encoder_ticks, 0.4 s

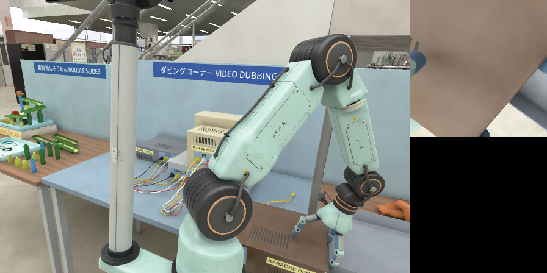R joints 45 29 121 25 42 22, 277 -226 99, -1 30 -95, 3 -95 -30, 123, tips 0 -67 147, 59 39 146, -58 40 146. Torso joints 295. Base. Camera -441 -168 622, 87 40 -29, 43 -90 4
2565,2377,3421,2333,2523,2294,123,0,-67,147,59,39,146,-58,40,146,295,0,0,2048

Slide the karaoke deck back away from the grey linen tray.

2505,2340,3501,2382,2478,2312,116,0,-67,147,57,29,147,-57,29,147,295,0,0,2048
